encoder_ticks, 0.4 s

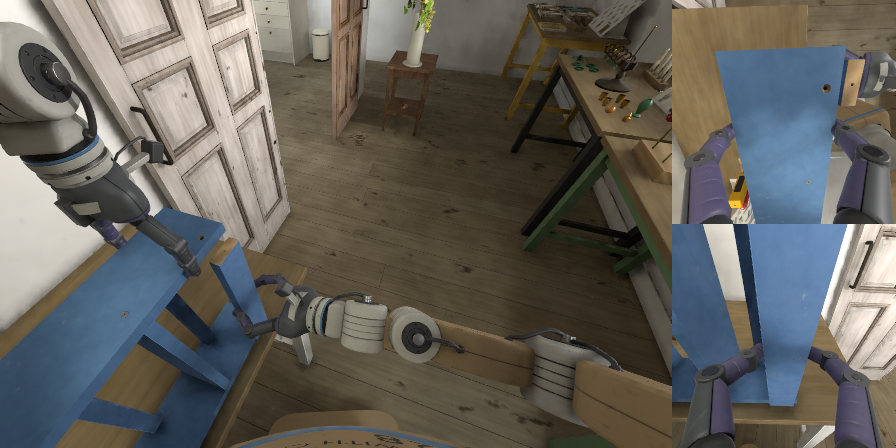R joints 29 11 -74 97 -6 -21 122, 337 157 187, 35 89 -29, 93 -37 0, 43, tips 0 -27 145, 0 32 145. L joints 139 33 -121 123 -66 33 -115, 322 242 356, 0 -1 -100, -35 -94 1, 103, tips 0 60 147, 0 -59 147. Torso joints 604. Base. Camera 94 -2 671, 66 -2 -75, -4 -100 0
2381,2173,1207,3147,1976,1808,3440,43,0,-27,145,0,32,145,3634,2418,670,3445,1297,2422,743,103,0,60,147,0,-59,147,604,0,0,2048

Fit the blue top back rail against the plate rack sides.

2387,2159,1207,3130,1963,1793,3445,28,0,9,129,0,-21,114,3645,2417,675,3439,1289,2437,738,88,0,15,142,0,8,131,604,0,0,2048
